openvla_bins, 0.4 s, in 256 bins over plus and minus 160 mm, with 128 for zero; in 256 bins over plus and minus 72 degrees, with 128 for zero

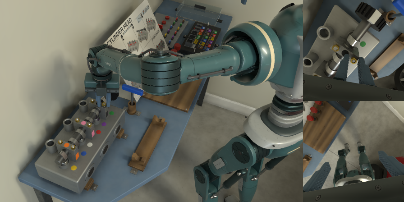R 404 -398 1157, -7 69 72, 88 -29 37, 110. L -168 6 1057, -7 69 72, 100 3 7, 21. Base. Camera 942, 7 -69 -72

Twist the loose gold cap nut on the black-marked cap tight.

128 128 128 128 128 128 255 128 128 128 128 128 128 0 128 128 128
